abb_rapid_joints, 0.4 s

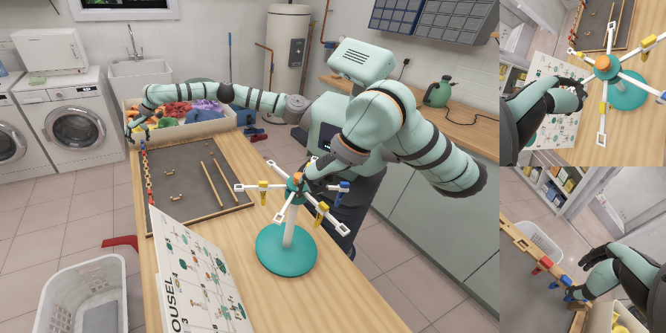R joints 84 86 -73 43 117 -66 20, 582 -666 129, -1 0 -100, 91 -42 0, 42, tips 13 12 105, 18 66 105, 3 67 105. L joints 111 45 -50 61 145 -132 35, 564 123 307, -15 27 -95, -47 83 31, 0, tips 28 -65 79, 24 -92 102, 4 -34 54. Torso joints 197. Base. Camera 935 231 647, -61 -51 -60, -66 75 2
T_ROB_R: MoveAbsJ [83.5,85.7,-73.0,42.9,116.7,-66.2,20.2], vmax, fine, tool0;
T_ROB_R: g_MoveTo 41.9;
T_ROB_R: Set_thumb [13.1,12.0,104.5];
T_ROB_R: Set_index [17.7,66.4,105.1];
T_ROB_R: Set_middle [3.4,66.7,105.3];
T_ROB_L: MoveAbsJ [111.4,44.8,-50.4,61.1,145.3,-131.8,34.8], vmax, fine, tool0;
T_ROB_L: g_MoveTo 0.0;
T_ROB_L: Set_thumb [27.8,-65.2,79.1];
T_ROB_L: Set_index [24.5,-92.2,102.2];
T_ROB_L: Set_middle [4.3,-33.8,53.9];
Set_torso [197.1];
Set_base [0.0,0.0,0.0];

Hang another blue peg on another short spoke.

T_ROB_R: MoveAbsJ [83.5,86.1,-73.2,44.1,116.4,-66.0,21.0], vmax, fine, tool0;
T_ROB_R: g_MoveTo 41.4;
T_ROB_R: Set_thumb [13.2,12.6,103.7];
T_ROB_R: Set_middle [3.4,67.0,105.7];
T_ROB_L: MoveAbsJ [111.4,44.8,-50.5,61.2,145.2,-131.8,34.8], vmax, fine, tool0;
T_ROB_L: Set_thumb [28.3,-65.5,80.0];
T_ROB_L: Set_index [24.3,-92.3,101.6];
T_ROB_L: Set_middle [4.2,-33.4,54.7];
Set_base [0.0,-0.1,0.0];
